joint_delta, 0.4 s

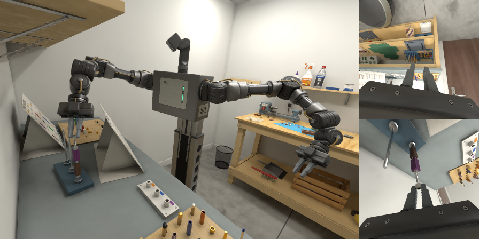R joints 102 16 -102 78 -47 5 105, 686 -8 1088, 37 49 -79, -80 60 0, 13. L joints 72 131 -110 88 -35 51 27, 94 702 975, 59 -32 -74, 54 84 7, 22. Torso joints 772. Base. Camera 917 616 1341, -79 -55 -28, -59 80 9

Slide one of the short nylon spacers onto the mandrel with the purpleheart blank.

R496503499503503496498496 L500500500499500500500500 B500500500
